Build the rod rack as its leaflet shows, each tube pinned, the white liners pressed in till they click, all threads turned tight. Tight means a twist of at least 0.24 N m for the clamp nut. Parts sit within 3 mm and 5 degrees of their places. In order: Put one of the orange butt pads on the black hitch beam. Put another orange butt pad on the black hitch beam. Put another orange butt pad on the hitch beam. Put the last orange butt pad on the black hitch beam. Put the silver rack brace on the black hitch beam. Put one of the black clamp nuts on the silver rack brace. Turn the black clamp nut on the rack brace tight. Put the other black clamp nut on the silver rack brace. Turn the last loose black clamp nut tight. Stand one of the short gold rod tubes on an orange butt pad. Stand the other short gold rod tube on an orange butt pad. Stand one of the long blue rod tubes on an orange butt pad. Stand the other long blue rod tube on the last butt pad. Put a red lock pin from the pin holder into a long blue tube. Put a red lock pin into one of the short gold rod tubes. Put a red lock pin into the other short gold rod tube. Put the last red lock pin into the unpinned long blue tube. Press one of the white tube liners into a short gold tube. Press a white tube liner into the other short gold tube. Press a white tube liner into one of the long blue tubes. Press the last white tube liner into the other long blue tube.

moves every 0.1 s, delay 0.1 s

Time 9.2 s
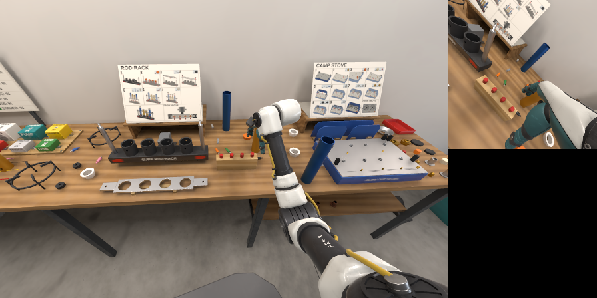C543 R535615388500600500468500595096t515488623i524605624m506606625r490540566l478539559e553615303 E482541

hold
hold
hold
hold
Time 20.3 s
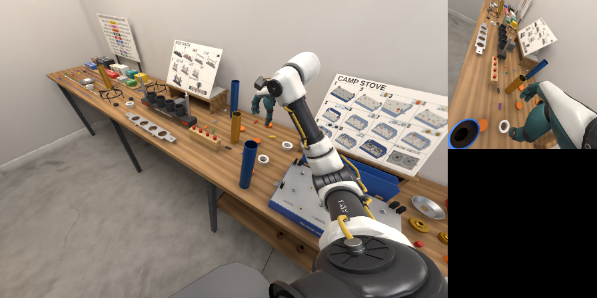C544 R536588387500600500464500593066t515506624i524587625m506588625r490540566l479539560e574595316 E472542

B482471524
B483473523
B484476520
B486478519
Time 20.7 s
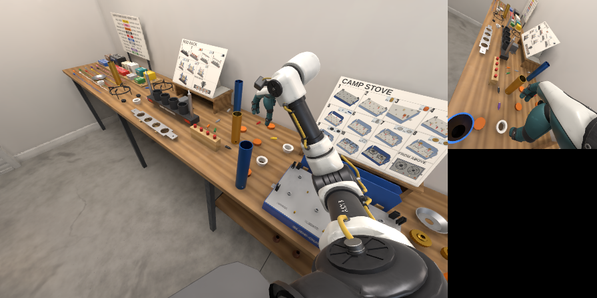C544 R536588387500600500464500593066t515506624i524587625m506588625r490540566l479539560e574595316 E472542

B487479518
B488481516
B489483514
B490485512
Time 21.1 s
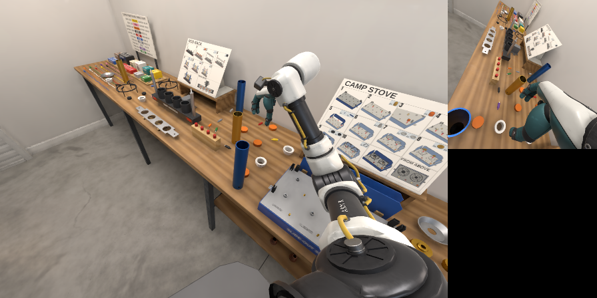C544 R536588387500600500464500593066t515506624i524587625m506588625r490540566l479539559e575595316 E472542

B492487511
B493490509
B495492507
B496494505
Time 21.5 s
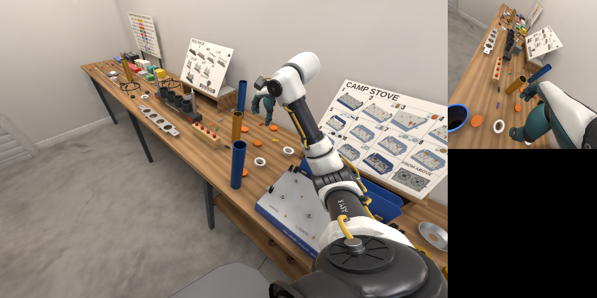C544 R536588387500600500464500593066t515506624i524587625m506588625r490540566l479539560e575595316 E472542

B497496504
hold
hold
hold
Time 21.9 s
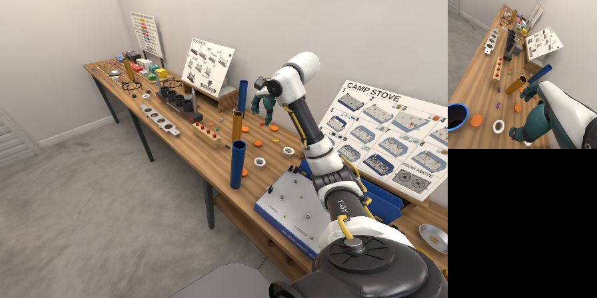C544 R536588387500600500464500593066t515506624i524587625m506588625r490540566l479539560e575595316 E472542

hold
hold
hold
hold
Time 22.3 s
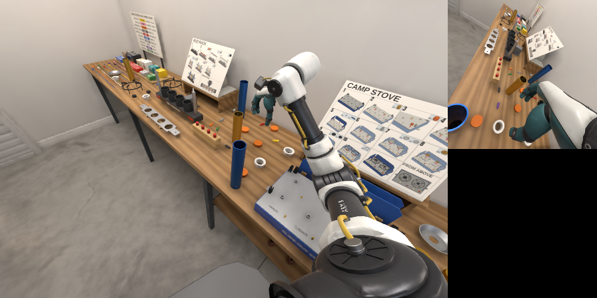C544 R537588387500600500464500593066t515506624i524587625m506588625r490540566l479539560e576595316 E472542

hold
R494520496500493500500
R489541493500485500500
R486557490500480500500
R486555490501480500500
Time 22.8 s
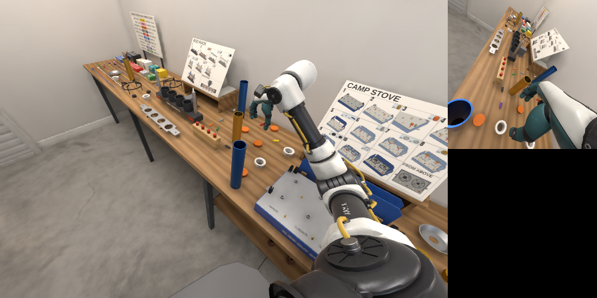C544 R535595386500600499456501590066t515506624i524587625m506588625r490540566l479539560e580597313 E472542

R485556491501480501500
R485556492500480501500
R486557492500480500500
R486557492500480500500
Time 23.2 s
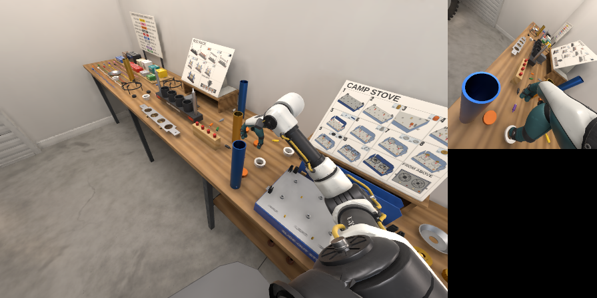C544 R530617383500600500434500575066t515506624i524587625m506588625r490540566l479539560e583603304 E472542

R487558492500480500500
R489553493500481500500
R493534495501487500500
R497514497
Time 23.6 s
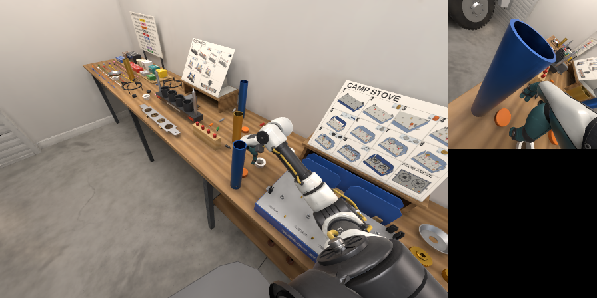C544 R526637381500600499418500558066t515506624i524587625m506588625r490540566l479539560e577613299 E472542

hold
hold
hold
R500517499
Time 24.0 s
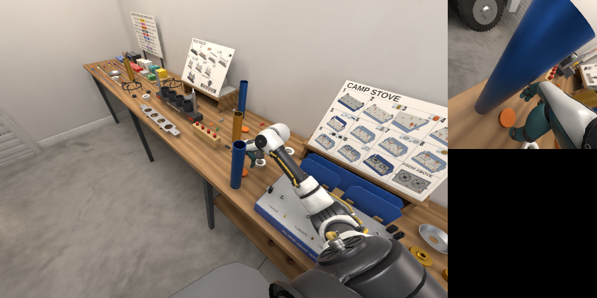C544 R524644380500600500414500551066t515506624i524587625m506588625r490540566l479539559e576614298 E472542

R501536498
R501542497
R501531498
R500516499
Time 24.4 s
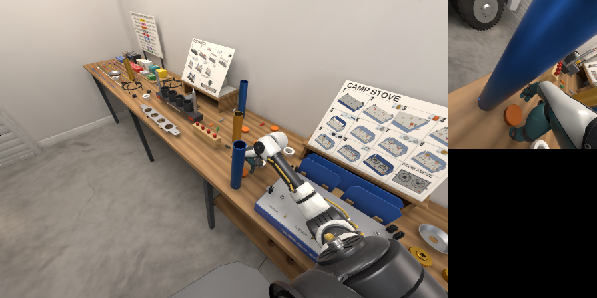C544 R525655380500600500414500551066t515506624i524587625m506588625r490540566l479539560e573618295 E472542

hold
hold
R499498499
hold
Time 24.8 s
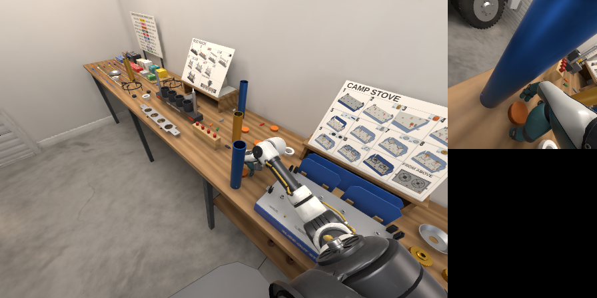C544 R525659380500600500414500551066t515506624i524587625m506588625r490540566l479539559e572619294 E472542

Rt500505500i500495500m500495500
hold
Rt500505500m500495500
Rt500505500i500495500m500495500
Rt500504500i500495500m500495500
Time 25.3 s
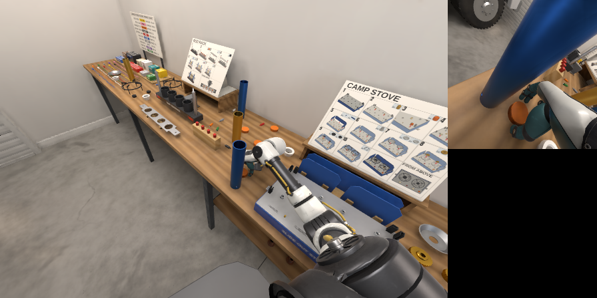C544 R525659380500600500414500551057t515511624i524582625m506583625r490540566l479539560e572619294 E472542

Rt500504500i500495500m500495500
Rt500504500i500495500m500495500
Rt500504500i500495500m500495500
Rt500504500i500495500m500495500
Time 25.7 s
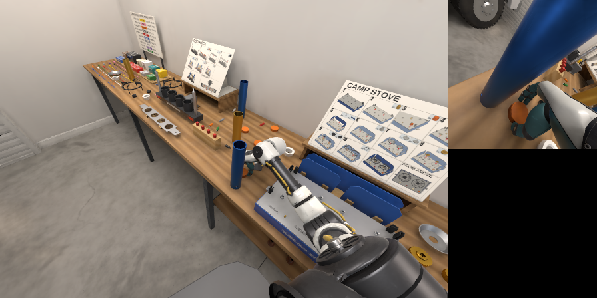C544 R525659380500600500414500551046t515515624i524576625m506577626r490540566l479539560e572619294 E472542

Rt499500500i500499500m500499500
Rt500505499i500499499m500498499r500500499
Rt501510498i500497499m500497498r500500497l500500498
Rt501513498i499495499m500495498l501500497
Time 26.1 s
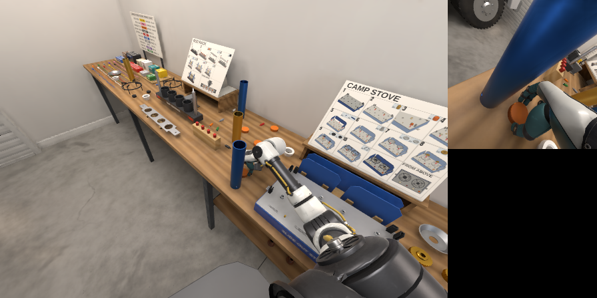C544 R525659380500600500414500551045t515515624i524575625m506576625r490540566l479539559e572619294 E472542

Rm500494499r500500497
R499489499i499494500m500493499r500500497l501501497
R499474499r500500497
R500459500500502500500r500500497l500500498
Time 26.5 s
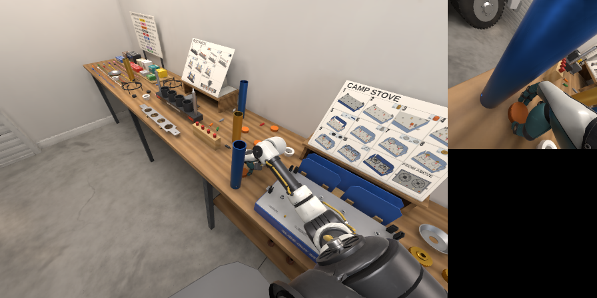C544 R525658380500600500414500551043t515517624i523574625m506575625r490540562l479539556e572619294 E472542

R500450499500504500500i500494499r500500497l500500498
R500446499500507500500
R501443498500509500500r500501497l500501498
R502442498499511501500
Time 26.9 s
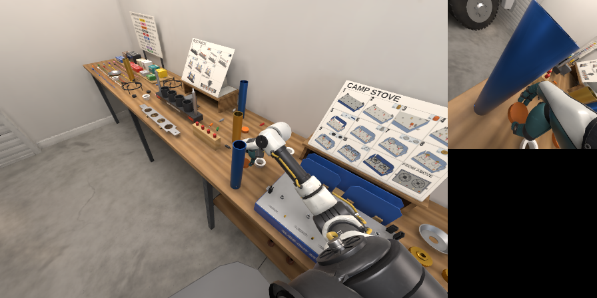C544 R525639380500600501417500556043t515517624i524574626m506575625r490540559l479540553e577613298 E472542

R503441498499512501500
R504441497500512500500i499495499r500501499l500501499
R506441497500511500500
R507442497500511500500
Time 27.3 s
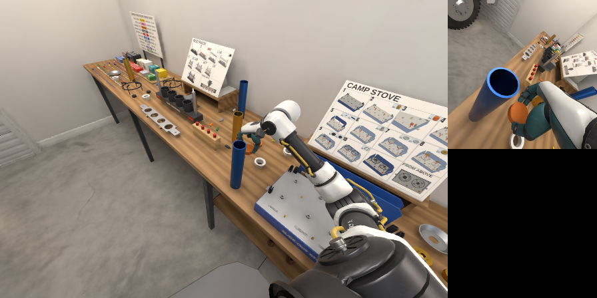C544 R527617379500600500427500568043t515517624i524574625m506575625r490541557l478541552e584604303 E472542

R509442497500511500500r499501499l500501499
R510442496500512500500
R511442495500512500500
R513443494499511500500r500502499
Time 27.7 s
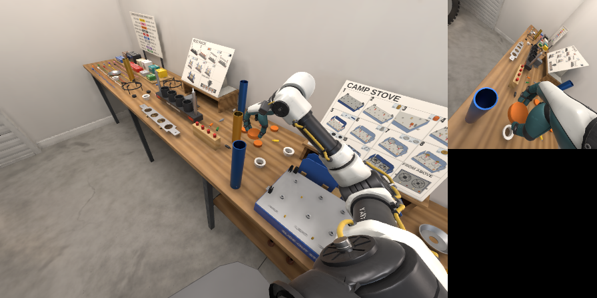C544 R530598379500600501437499578043t515517624i524574625m506575625r490542556l478542551e590592308 E472542

R515445494499511499500
R518445494500511500500
R519446493500511500500
R523447492500511500500
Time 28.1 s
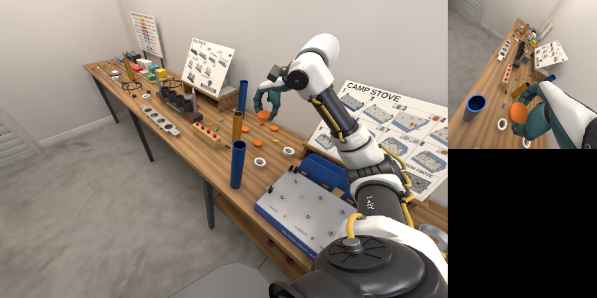C544 R537574376500600500451500587043t515517624i524574625m506575625r490543556l478542551e591581313 E472542

R525448491500511500500
R522460493500509499500
R512477495
hold
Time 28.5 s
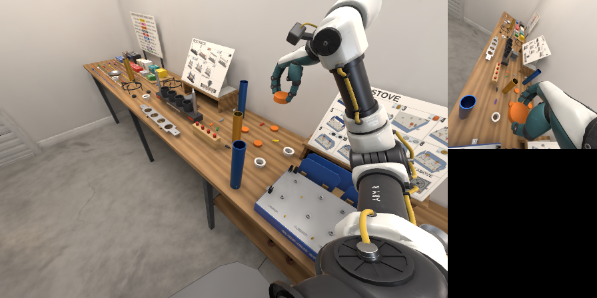C544 R546557374500600500463499593043t515517624i524574625m506575625r490543556l478542551e590573317 E472542

hold
R498498499500501500500
R499498499
R499498499500500500500
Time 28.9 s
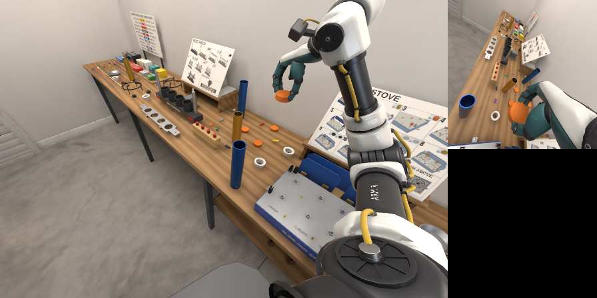C544 R547557374500600500464500593043t515517624i524574625m506575625r490543556l478542551e589573317 E472542

hold
hold
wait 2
R498497500
hold
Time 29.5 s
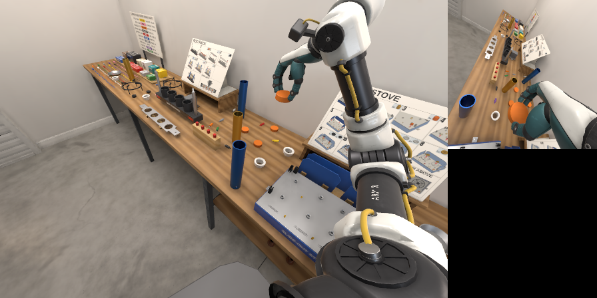C544 R547557374500600500464500593043t515517624i524574625m506575625r490543556l478542551e589573317 E472542

hold
R498498499
hold
hold
hold
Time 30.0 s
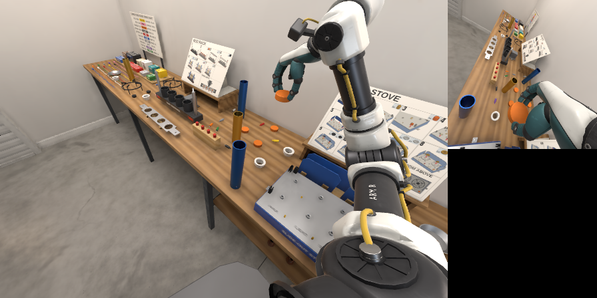C544 R546557374500600500464500593043t515517624i524574625m506575625r490543556l478542551e588574318 E472542

B502501500
B505503499
B509505498
B514506497
B518508496
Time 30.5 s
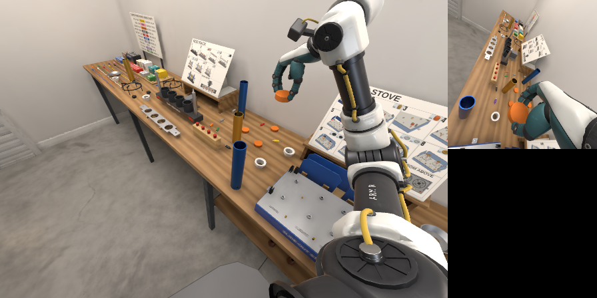C544 R546557374500600500464500593043t515517624i524574625m506575625r490543556l478542551e587574319 E472542

B521510495
B525512495
B529514494
B532516493
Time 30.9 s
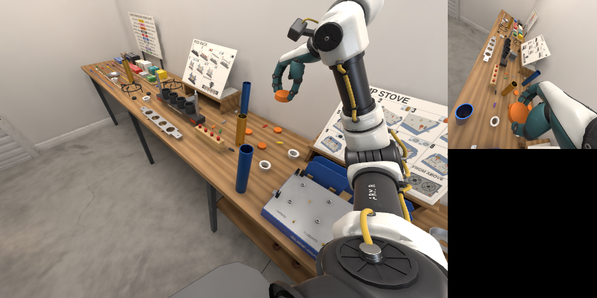C544 R546557374500600500464500593043t515517624i524574625m506575625r490543556l478542551e586574319 E472542

B535517492
B539518492
B542519491
B544521491
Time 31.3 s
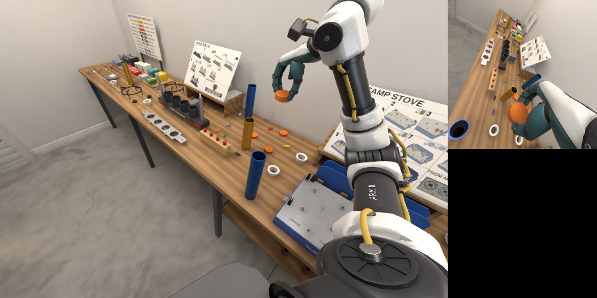C544 R546557374500600500464500593043t515517624i524574625m506575625r490543556l478542551e587574319 E472542

B547523490
B549523490
B551524489
B553525489
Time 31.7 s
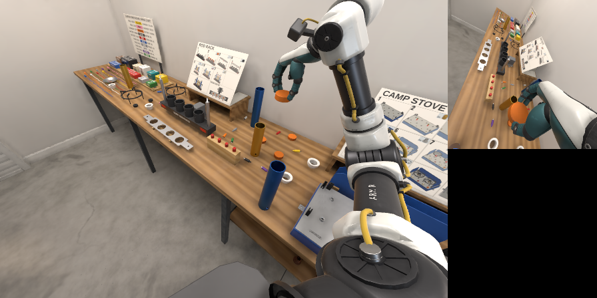C544 R546557374500600500464500593043t515517624i524574625m506575625r490543556l478542551e587574319 E472542

B554526488
B556526488
B556527488
B558527488
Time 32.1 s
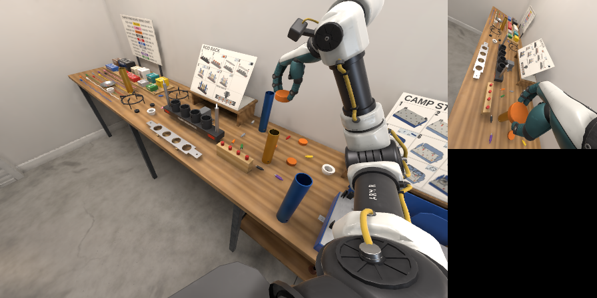C544 R546557374500600500464500593043t515517624i524574625m506575625r490543556l478542551e588574318 E472542

B557527488
B557527488
B557527487
B557527487
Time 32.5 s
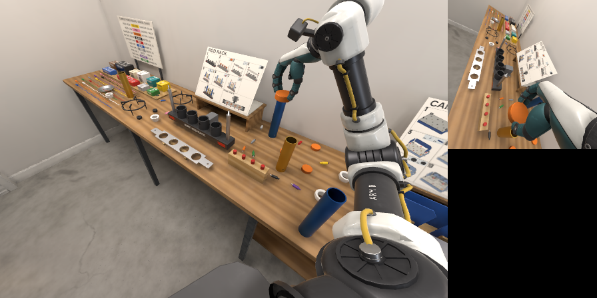C544 R546557374500600500464500593043t515517624i524574625m506575625r490543556l478542551e588574318 E472542

B556526488
B555526489
B553525489
B551524489
